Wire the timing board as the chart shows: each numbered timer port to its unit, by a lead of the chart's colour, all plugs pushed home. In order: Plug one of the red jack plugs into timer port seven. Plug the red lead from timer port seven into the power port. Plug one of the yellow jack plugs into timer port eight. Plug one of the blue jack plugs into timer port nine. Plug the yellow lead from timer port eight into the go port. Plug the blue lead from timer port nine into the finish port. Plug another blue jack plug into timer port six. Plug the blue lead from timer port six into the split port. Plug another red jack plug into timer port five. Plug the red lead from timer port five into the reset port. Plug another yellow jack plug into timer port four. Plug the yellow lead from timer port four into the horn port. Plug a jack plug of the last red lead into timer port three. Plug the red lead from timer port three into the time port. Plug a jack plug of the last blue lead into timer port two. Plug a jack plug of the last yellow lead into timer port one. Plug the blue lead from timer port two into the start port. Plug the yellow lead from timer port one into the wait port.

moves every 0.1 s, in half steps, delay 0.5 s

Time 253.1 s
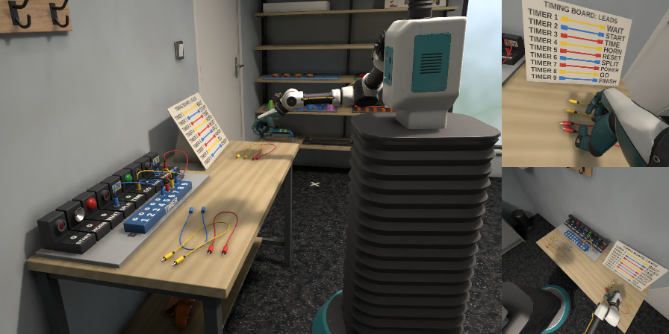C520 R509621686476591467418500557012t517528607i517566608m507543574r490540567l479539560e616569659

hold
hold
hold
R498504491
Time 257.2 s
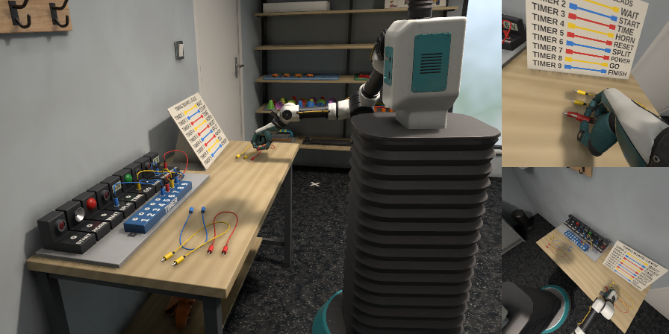C520 R507632682479593471417499555000t518535606i519557607m507545563r490542557l479541551e611578650

R508470507511496494500
R504484502506498498500
hold
R502498499500500500500
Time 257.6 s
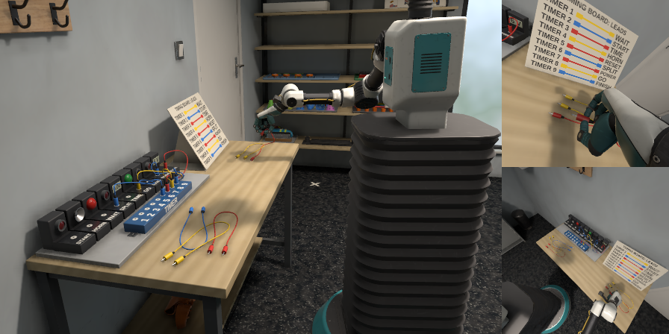C520 R512614688490599492412495547001t518535606i519557607m507545563r490542556l478542551e617566661

hold
R500496497
B503503506
B508509518
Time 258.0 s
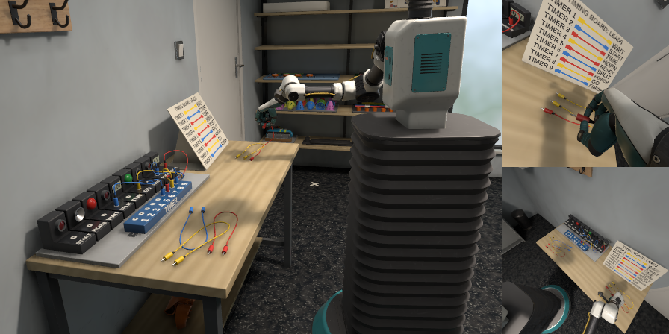C520 R513609690493600499411495545001t518535606i519557607m507545563r490543556l478542551e618564662

B513515530
B519521542
B523527552
B527532561
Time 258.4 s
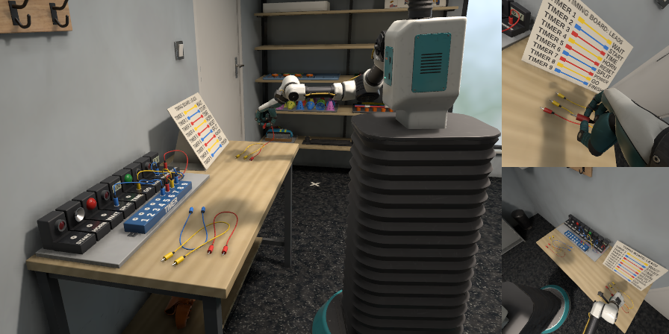C520 R513610690493600499411495545001t518535606i519557607m507545563r490543556l478542551e618564662

B529535568
B531537574
B532539577
B533540577
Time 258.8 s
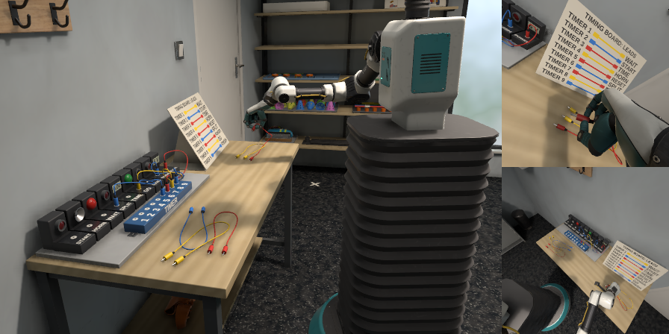C520 R493609671493600498407494535001t518535606i519557607m507545563r490543556l478542551e595564652

B532540576
B531538573
B529534567
B525529559
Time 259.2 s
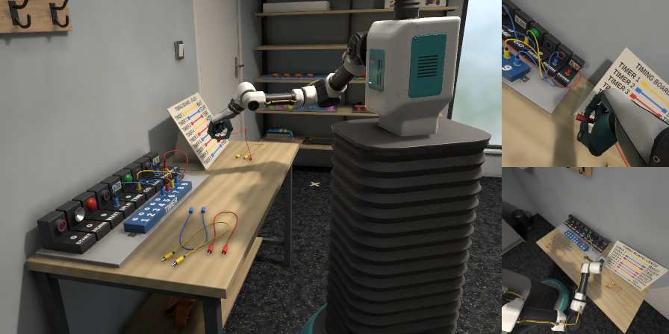C520 R460609633494600497402495518001t518535606i519557607m507545563r490543556l478542551e568564636

B522525551
B517520539
B512514527
B506507514
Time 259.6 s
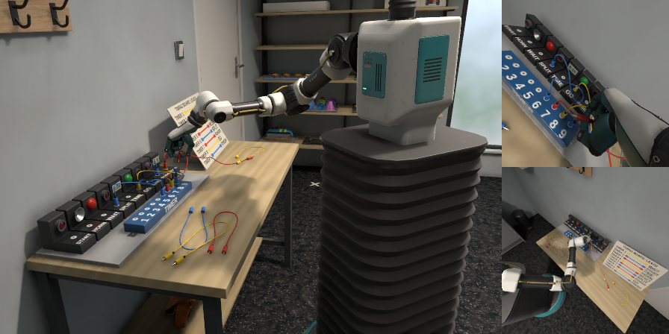C520 R428609571495600496400495493001t518535606i519557607m507545563r490543556l478542551e529564598

hold
hold
hold
hold
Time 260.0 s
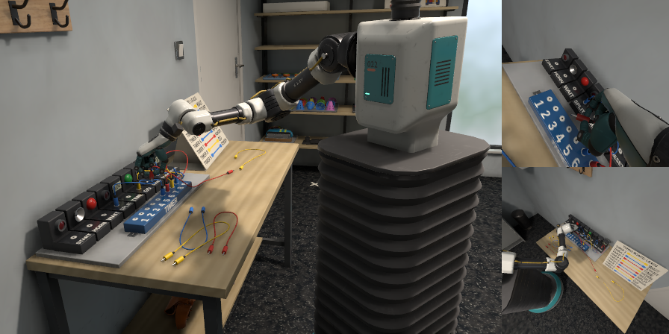C520 R418610538496600495402495480001t518535606i519557607m507545563r490543556l478542551e517563581

hold
hold
hold
hold
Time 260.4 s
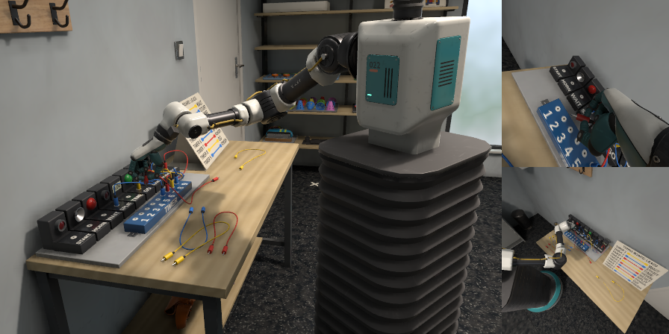C520 R417610532496600495403495477001t518535606i519557607m507545563r490543556l478542551e515564577

R511496501504500499500
R522498503510502500500
R540498507518502497500
R557500512524504495500
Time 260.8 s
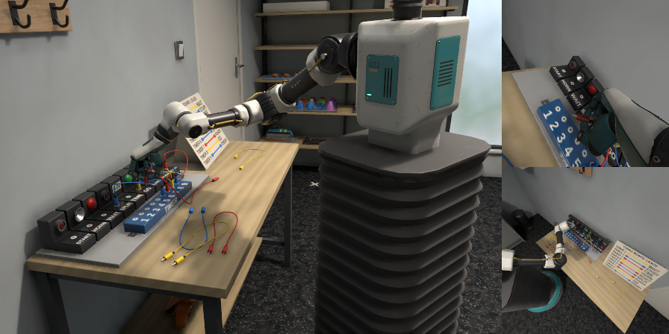C520 R417609531496600495403495477001t518535606i519557607m507545563r490543556l478542551e515564577

R571502516531504494500
R582504518536506495500
R589504520538506494500
R594504521538506494500
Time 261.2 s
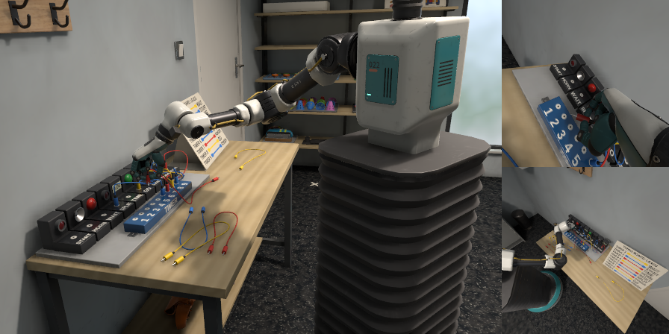C520 R419610532496600498403496478001t518535606i519557607m507545563r490543556l478542551e516563578

R598506523539504495500
R598508523539504498500
R591508523537502499500
R575506523536498500500
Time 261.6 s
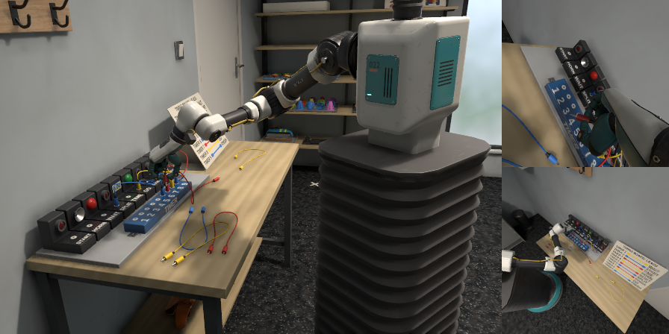C520 R433611536500598520402503481001t518535606i519557607m507545563r490543556l478542551e520560583

R541504521534496504500
R501502517530492507500
R454500513529488508500
R419498509527482512500
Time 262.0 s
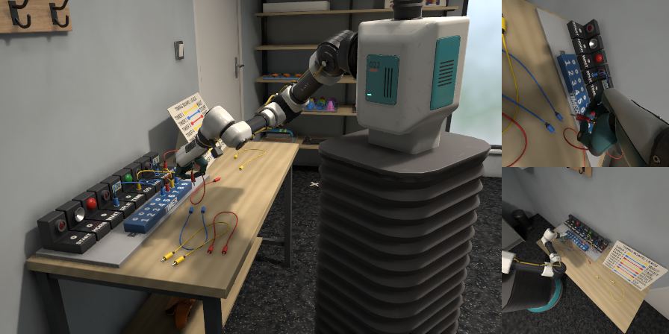C520 R454612542503589546401510487001t518535606i519557607m507545563r490543556l478542551e531568583

R405496507525478513500
R402496507524474515500
R405496507519472515500
R409496509519470515500
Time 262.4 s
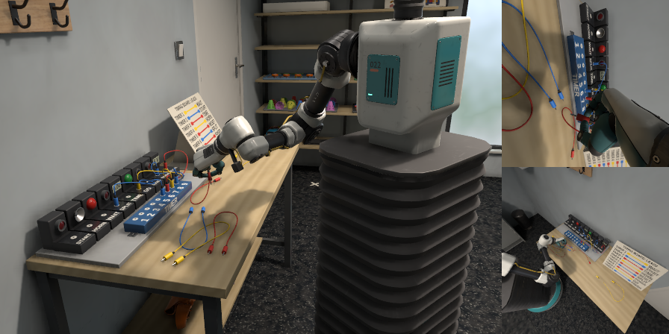C520 R461612549496574567402509485001t518535606i519557607m507545563r490543556l478542551e543584572

R419498509518470514500
R428504508515470513500
R442510507511476511500
R458514504508482507500
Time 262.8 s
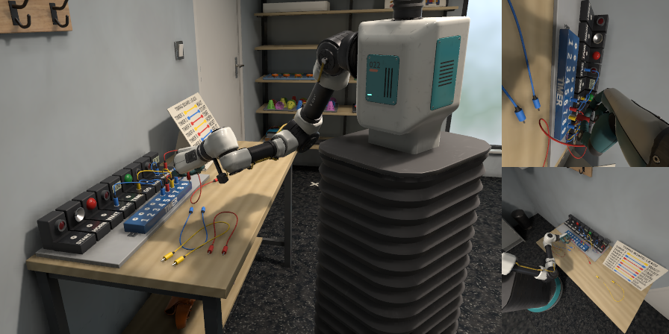C520 R443612551481561577404505473001t518536606i519557607m507545563r490543556l478542551e538586567

R477516500505488504500
R492512499
R500506500
hold
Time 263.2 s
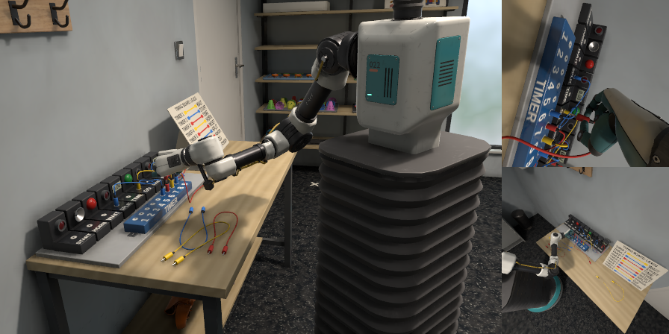C520 R422612553457546578412500452001t518536606i519557607m507545563r490543556l478542551e532584566

hold
hold
R500508497498500501500
R500520497497500502500
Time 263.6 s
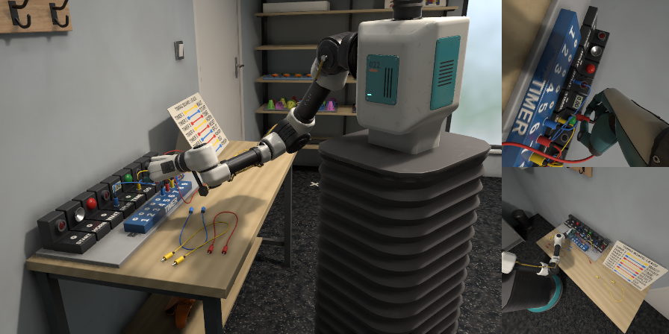C520 R417615554451542577416500446001t518536606i519557607m507545563r490543556l478542551e532585565

R500530497498500504500
R500536497498500504500
R500530497
R500516497
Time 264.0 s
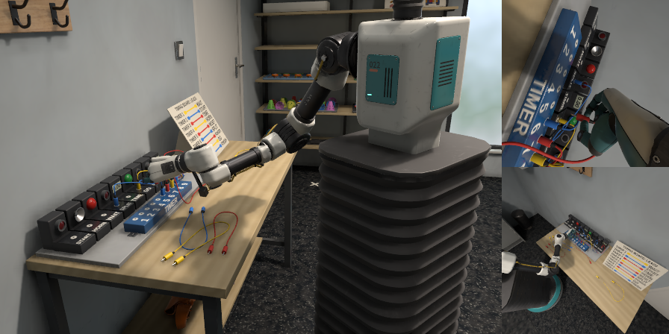C520 R417616554451542576416500446001t518536606i519557607m507545563r490543556l478542551e532585565

hold
hold
hold
R501498502
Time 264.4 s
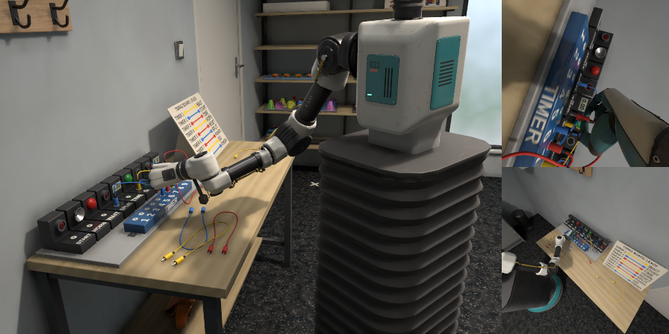C520 R417623553450542576416497446001t518536606i519557607m507545563r490543556l478542551e532587561

R501500502
R502504499
R502506499
R503506498
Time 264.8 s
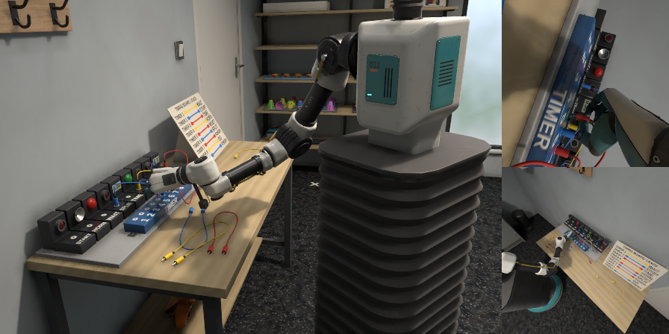C520 R417625553450542576416497446001t518536606i519557607m507545563r490543556l478542551e533588561

R502506496
hold
R502502499
hold
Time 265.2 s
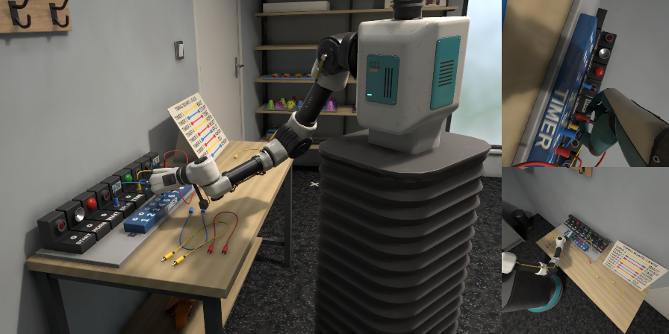C520 R417626554450542576416497446001t518536606i519557607m507545563r490543556l478542551e533588560

hold
R504506499t503520488i504481488
R507512500t503521487i504481487
R508518501
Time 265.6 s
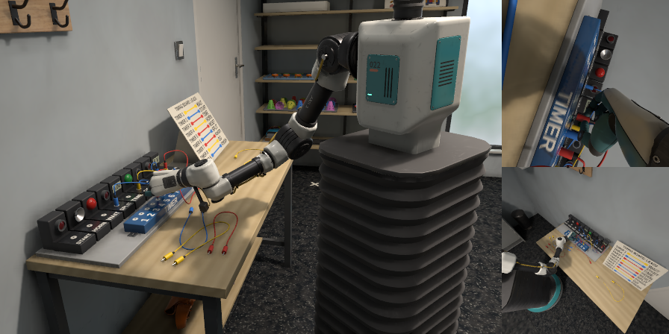C520 R417627553450542576416497446000t517536606i519557607m507545563r490543556l478542551e533588559

R510520503t504521486i505480486
R511524504
R509528505
hold
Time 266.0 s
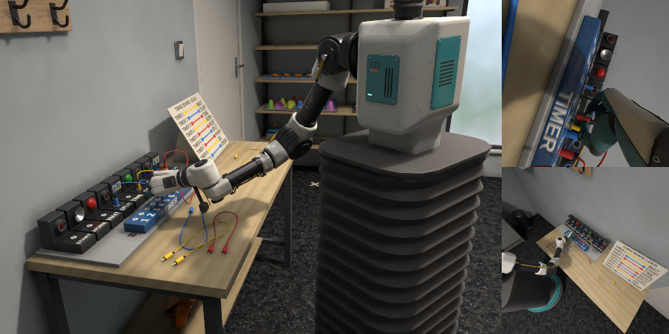C520 R417628553450542576416497446000t517536606i519557608m507545563r490543556l478542551e533589559

R508518504
hold
hold
hold
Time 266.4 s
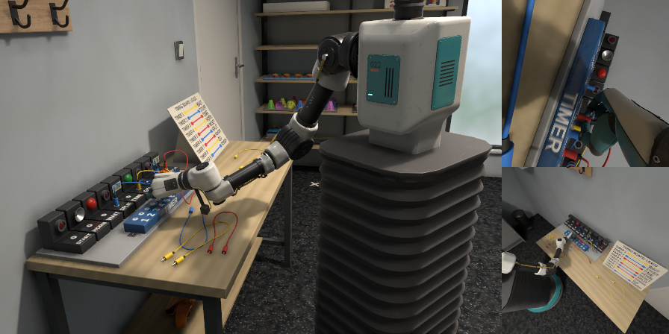C520 R418630553449542575416496446000t517537606i518558608m507545563r490543556l478542551e533589559

hold
R507512502500500500500
R504506502
R503502500
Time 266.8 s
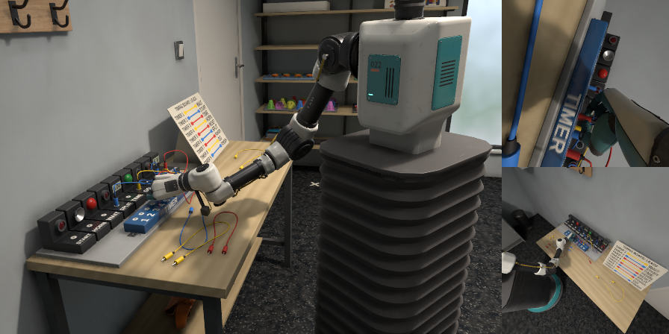C520 R418630553449542575416496446000t516537605i518558608m507545563r490543556l478542551e533589558

R502498499t503515491i503483490
R502498499t500506497i501494497
Rt499499500i500501500
Rt499497500i499503500
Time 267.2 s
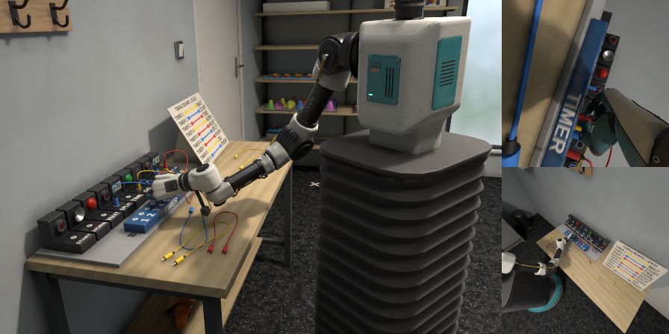C520 R418630553449542575416495446000t516537605i518558608m507545563r490543556l478542551e533589559

Rt500495500i500505500
Rt501492500i499507499m500499505r500500503l500498504
Rt501494501m500498507r500499504l500499503
Rt501497501i499503500m500498507r500498507l501498506
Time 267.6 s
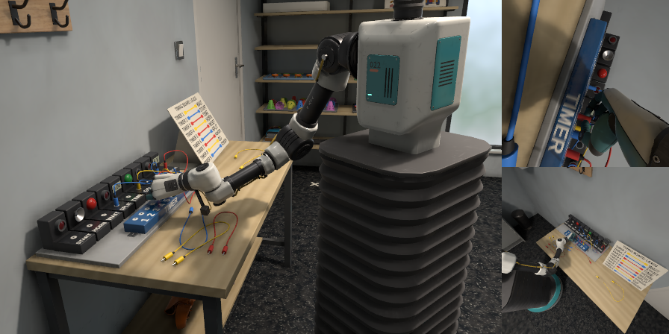C520 R418630553449542575416496446000t516536606i519558608m507545563r490543556l478542551e533589559

R502494496i500500501m499500506r500499504l501499504
R504488495i500499500m499500504r500501504l500500503
R505480491m500500503r500500502l500500502
R509466485m500500502r500500502
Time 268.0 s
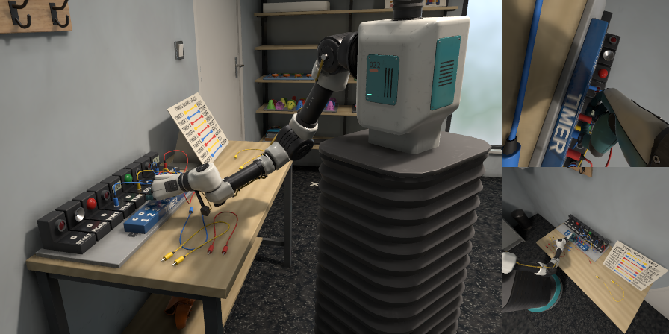C520 R418630553450542575416496446010t516530606i518565608m507544565r490542557l478541553e533589559

R514456482
R514456482r500499501l501500501
R511464484r500499501
R507480492
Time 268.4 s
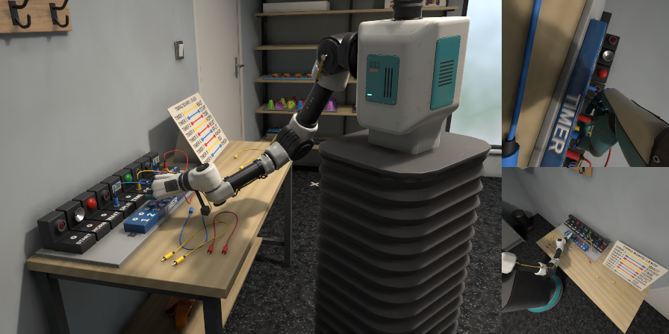C520 R418630553449542575416496446012t517528607i517566608m506543572r490541563l478539557e533589559

Rr500500501
R502496499
hold
hold
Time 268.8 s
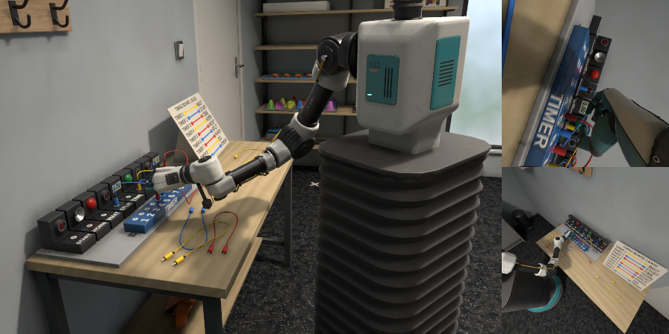C520 R420621549449542575416496446011t517528607i517566608m506543574r490541565l479539559e535588561

R502488496
R507476492
R514466479
R525462463
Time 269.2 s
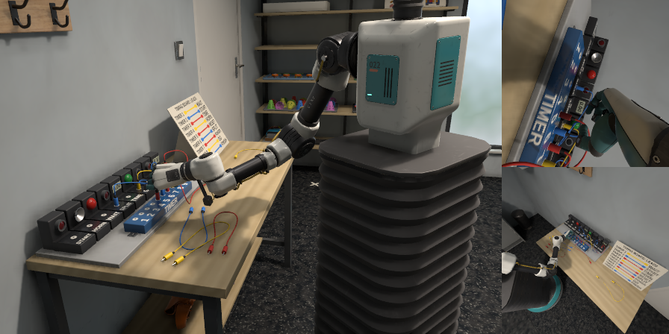C520 R421620549449542575416496446011t517528607i517566608m506543574r490541566l479539559e535588561

R535464448
R539472442
R532480453
R521486469
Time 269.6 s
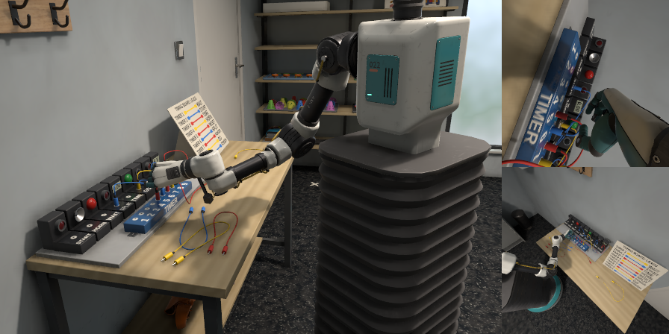C520 R422617548449542575416496446011t517528607i517566608m506543574r490541566l479539559e535588562

R511492484
hold
hold
R502498499
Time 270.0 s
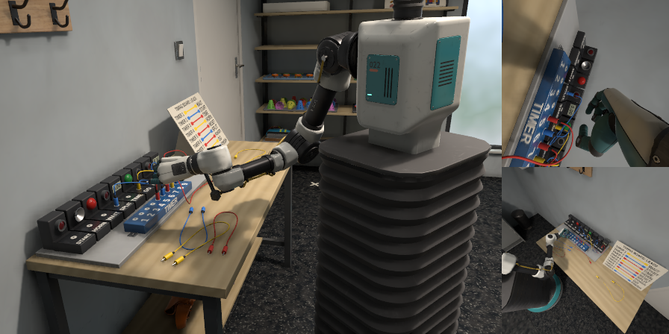C520 R429611537449542575416496446011t517528607i517566608m506543574r490541566l479539559e539592557

hold
R502498496
hold
R500498497
hold
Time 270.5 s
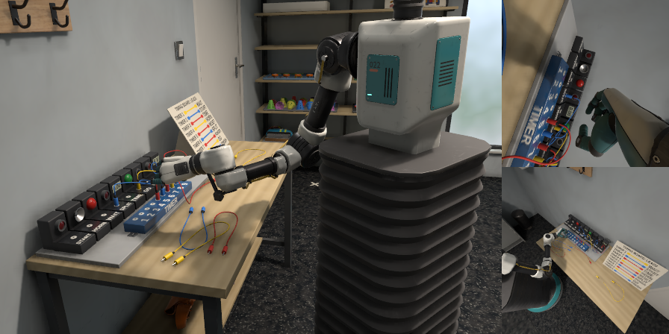C520 R431610534449542575416496446011t517528607i517566608m506543574r490541566l479539559e541594554

hold
hold
Rt501499501i500501502
Rt501493509i498509511
Rt501480517i497524517
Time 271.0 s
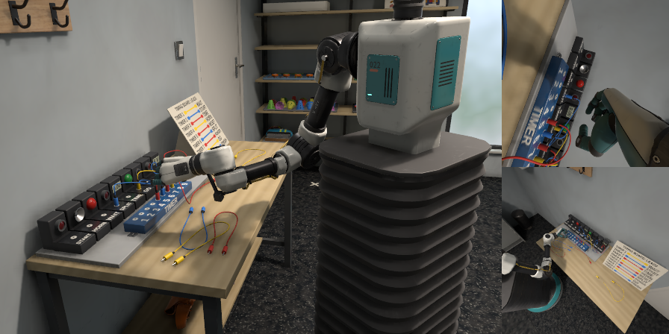C520 R431610534449542575416496446011t517528607i517566608m506543574r490541566l479539559e541594553

Rt500470516i498532513
Rt499470508i500525505
Rt498479500i501514499
Rt498489498i501506499
hold
Rt499498499
R500498500497500500500t499512501i499488501
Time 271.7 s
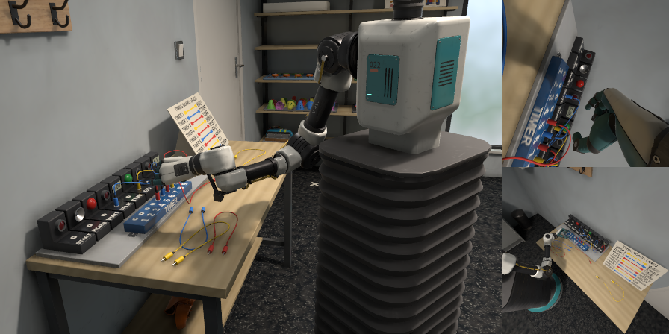C520 R431610534449542575416496446051t518503625i514596625m506543574r490541566l479539559e541594553

R499498498494502499500t499517501i499483501
R494498499490504497500t500516501i500485501
R492500499484508495500t500513500i500488500
R488500501477512493500t500514500i500487500
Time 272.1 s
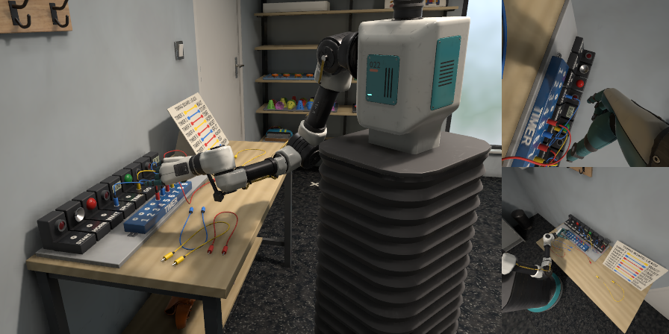C520 R431610534449542575416496446071t516488623i515605624m506543574r490541566l479539559e541594553

R486500501471514492500t500514500i500488500
R483502501468514492500t500511500i500488500
R481502502468514492500t500509500i500490500
R482502503468514492500t500507500i500495500
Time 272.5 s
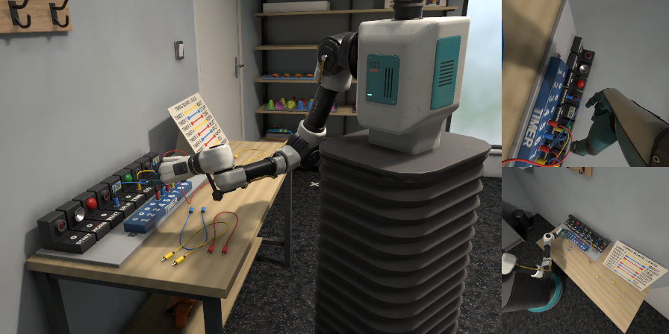C520 R430610534452547574415494448046t515505624i515588625m506543574r490541566l479539559e539593553

R484500502468514492500t500502500i500496500
R485502504468514492500t500503500
R484502505467516490500t501505499i501492499m500500499r500500499
R482502503467516490500t500502500i500499500m500501500r500499500
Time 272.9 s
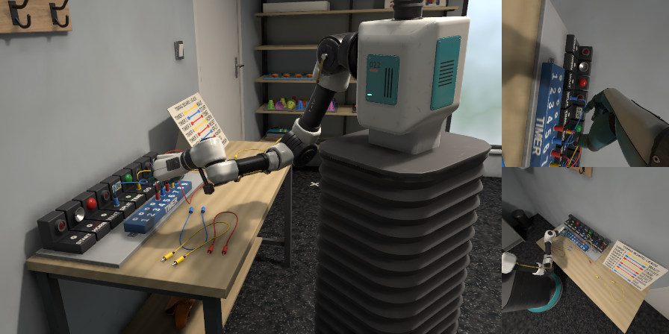C520 R426612534462565566410489459023t515520624i515573625m506543574r490541566l479539559e533591553

R482502503470514490500m500500501
R485502504471512492500m500500501
R488502504474512492500
R490500503481510495500r500501500
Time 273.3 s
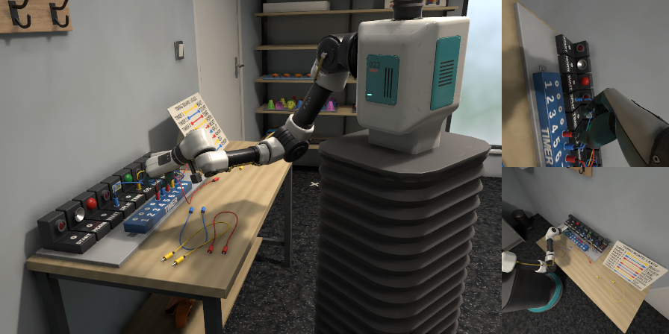C520 R423614535474582552405487472016t515525624i515568626m506543574r490541566l479539559e527587556

R494500502485506497500
R497498500492504499500
R500498500497502500500
R502496499
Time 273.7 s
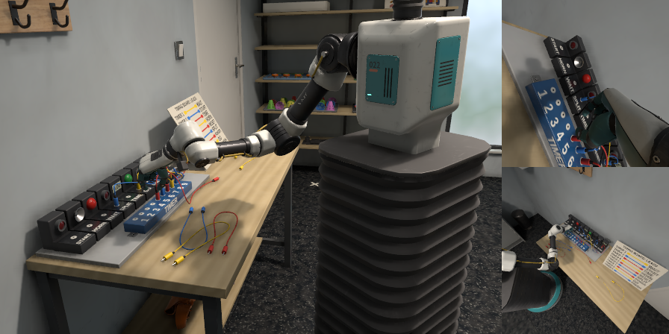C520 R419616535484593534402489484014t515526624i515567626m506543575r490540566l479539559e521583560

hold
hold
hold
hold
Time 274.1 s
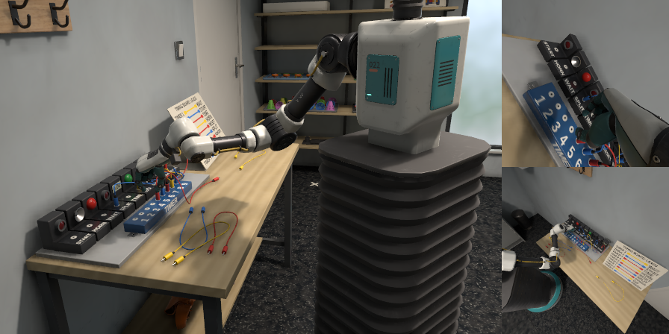C520 R418617535488596526401491490014t515526624i515567626m506543575r490540566l479539559e520581561

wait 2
B500500497
B500500487
B500499472
R503494500 B499499457
B499499446
B499499437
B499498430
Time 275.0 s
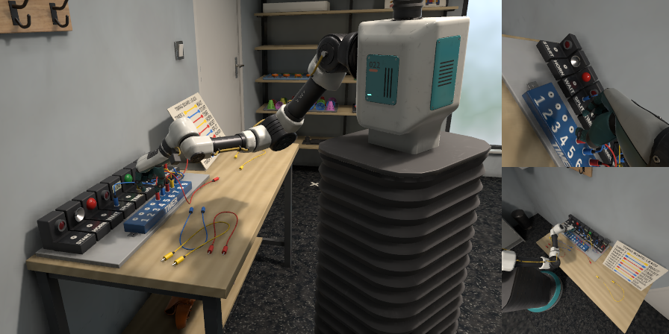C520 R418617536488596526401490491014t515526624i515567626m506543575r490540566l479539559e521581562

B499498427
B499498427
B499499431
B499499436
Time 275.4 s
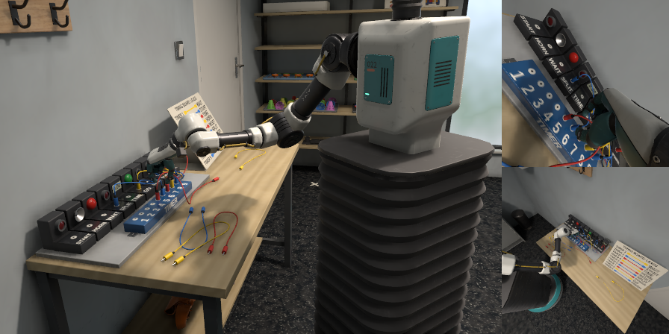C520 R425617556491596527400491502014t515526624i515567626m506543575r490540566l479539559e529581569

B500499446
B500499458
R499498498 B500499472
B500500486
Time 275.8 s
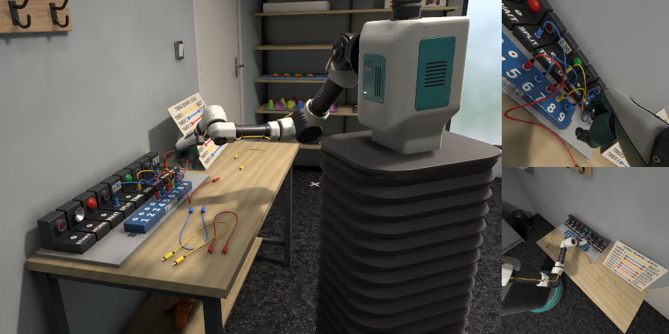C520 R443617591497596528403491523014t515526624i515567626m506543575r490540566l479539559e547581582

hold
hold
hold
hold
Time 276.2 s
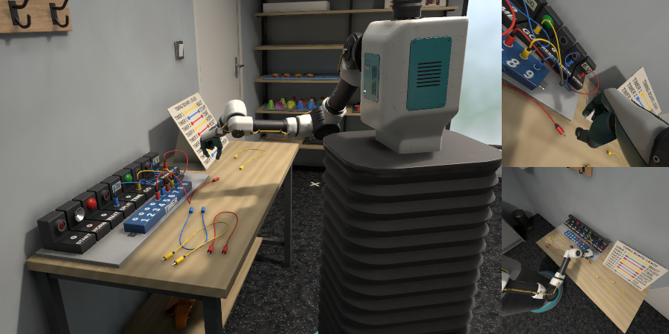C520 R461616614502596528408490539014t515526624i515567626m506543575r490540566l479539559e563581588

hold
R500500500496502501500
R499504498491506502500
R496508501487510503500
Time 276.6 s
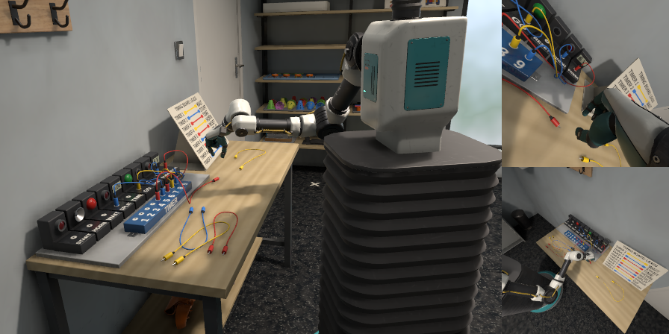C520 R464616617503596528409490541014t515526624i515567626m506543575r490540566l479539559e565581588

R494514502481512505500
R492522503475516504500
R492528503474516505500
R494530499478514504500
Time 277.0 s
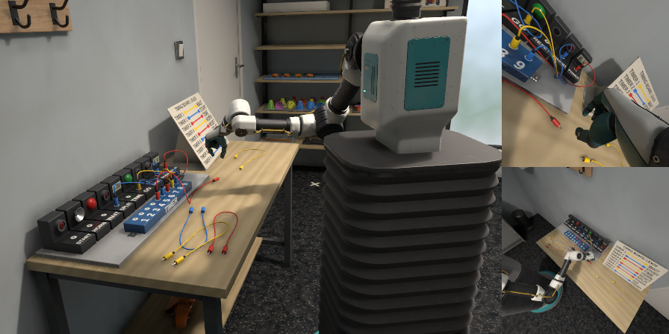C520 R464617617503597526410491542014t515526624i515567626m506543575r490540566l479539559e565581588

R497528500485510504500
R499522498491506502500
R500514500
R502506499
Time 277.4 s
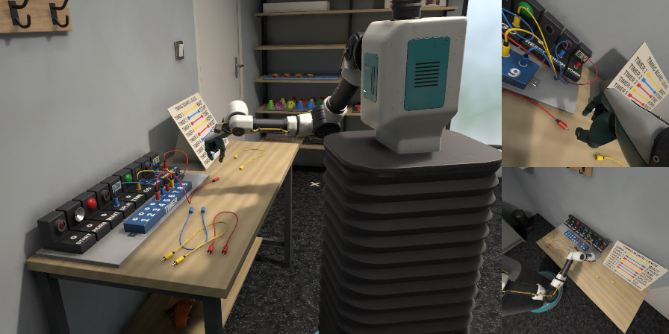C520 R462622617502599510415496552014t515526624i515567626m506543575r490540566l479539559e563580589

hold
hold
hold
R502508499
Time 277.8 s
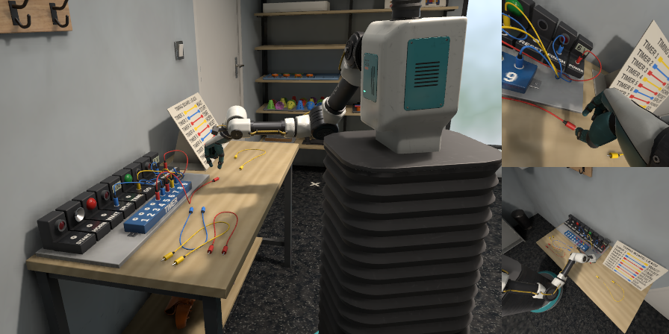C520 R461628617500600500418500558014t515526624i515567626m506543575r490540566l479539559e561581587

R502518499
R502530499
R503538500498498501500
R504538499
R502530499
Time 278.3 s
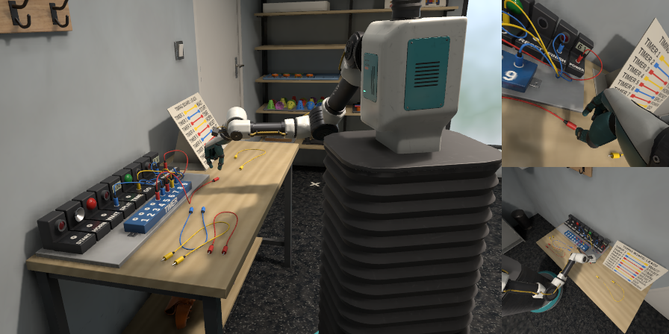C520 R461629617500600500418500558014t515526624i515567626m506543575r490540566l479539559e561581587

R502520499
R500512497
hold
hold
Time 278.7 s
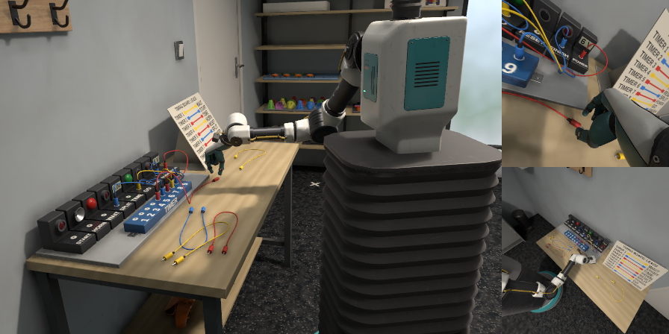C520 R462636618500600500418501557014t515526624i515567626m506543575r490540566l479539559e560583584

R503500498t500505500i500495500
hold
Rt500505500i500494500
Rt500505500i501493500
